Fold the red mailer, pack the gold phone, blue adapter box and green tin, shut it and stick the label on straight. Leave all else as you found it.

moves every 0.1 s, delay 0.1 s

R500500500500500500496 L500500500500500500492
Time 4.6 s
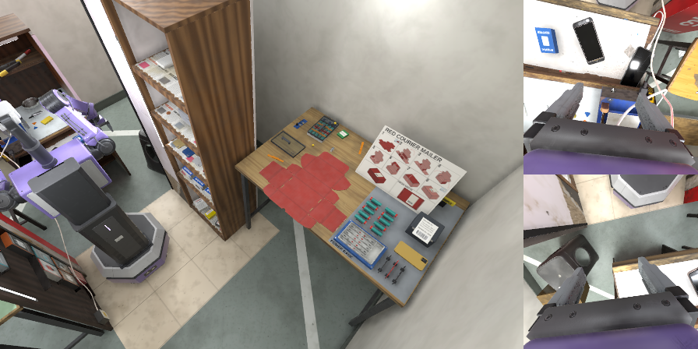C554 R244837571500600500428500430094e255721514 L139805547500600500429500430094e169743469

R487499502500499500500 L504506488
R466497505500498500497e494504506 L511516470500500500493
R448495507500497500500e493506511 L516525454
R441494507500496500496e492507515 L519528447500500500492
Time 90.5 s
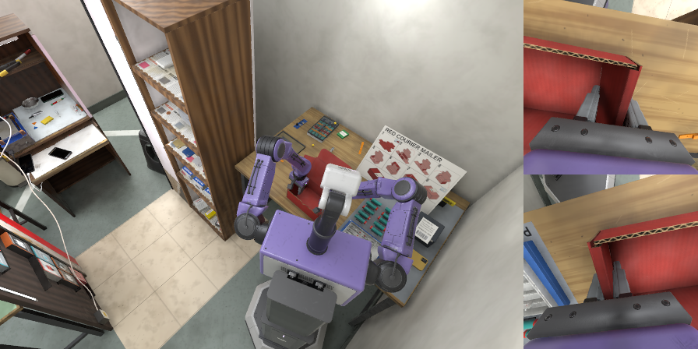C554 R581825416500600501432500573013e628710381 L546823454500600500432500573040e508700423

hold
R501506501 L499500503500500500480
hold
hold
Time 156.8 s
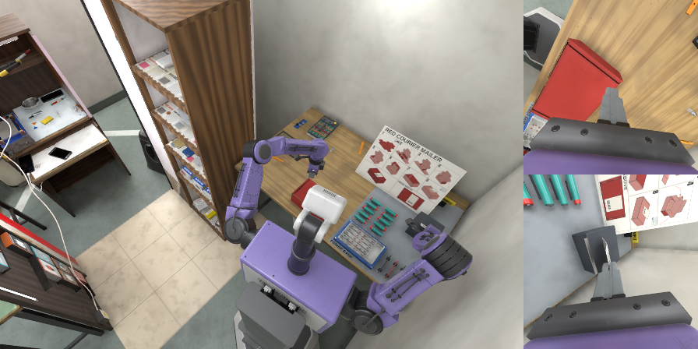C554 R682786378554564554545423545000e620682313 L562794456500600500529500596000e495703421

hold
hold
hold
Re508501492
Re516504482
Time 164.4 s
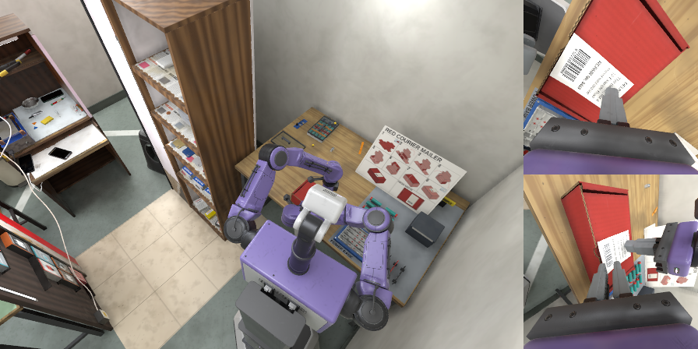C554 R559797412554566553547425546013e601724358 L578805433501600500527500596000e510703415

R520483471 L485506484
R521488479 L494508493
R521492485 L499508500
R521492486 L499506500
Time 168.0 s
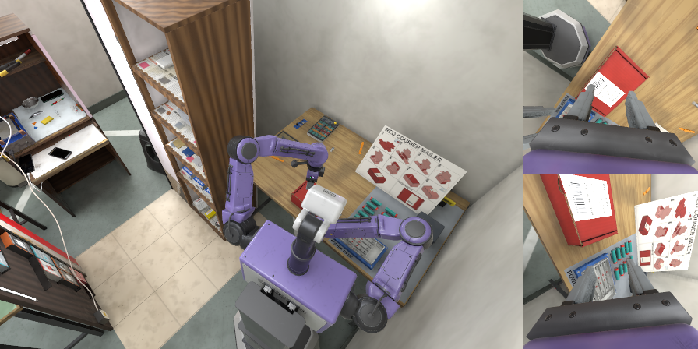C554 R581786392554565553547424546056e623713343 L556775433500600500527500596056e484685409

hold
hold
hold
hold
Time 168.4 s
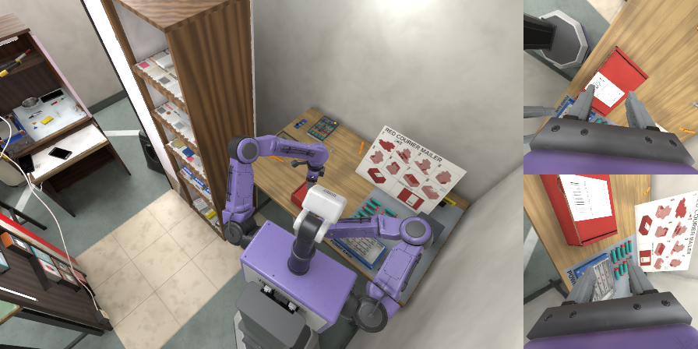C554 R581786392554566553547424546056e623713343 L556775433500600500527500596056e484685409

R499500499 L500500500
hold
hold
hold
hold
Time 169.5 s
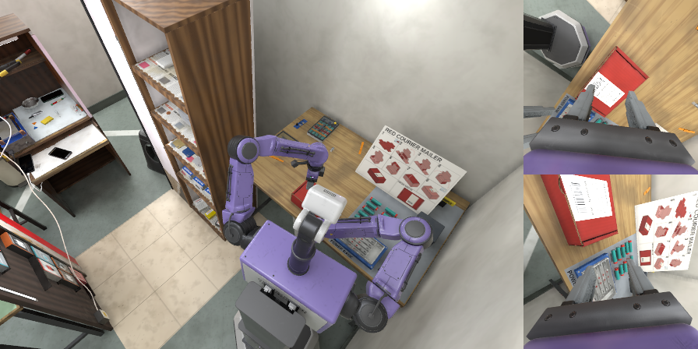C554 R581786392554566553547424546056e623713343 L556775433500600500527500596056e484685409

done
